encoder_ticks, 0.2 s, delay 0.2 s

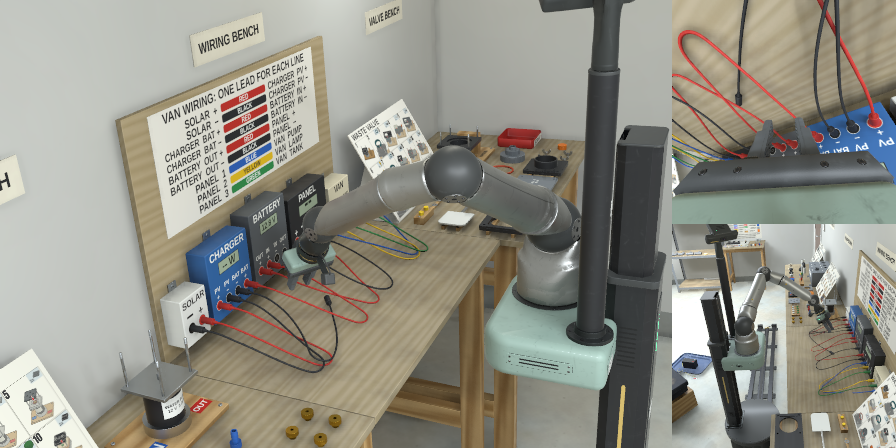R joints -75 55 -67 110 44 27 26, 577 157 116, 48 -30 -82, 54 84 1, 30. Torso joints 488. Base. Camera -273 1567 951, 43 -81 -39, -90 -44 -8
1194,2672,1290,3300,2548,2352,2342,30,488,0,0,2048

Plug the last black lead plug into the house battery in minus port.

1096,2743,1196,3355,2539,2462,2531,30,488,0,0,2048
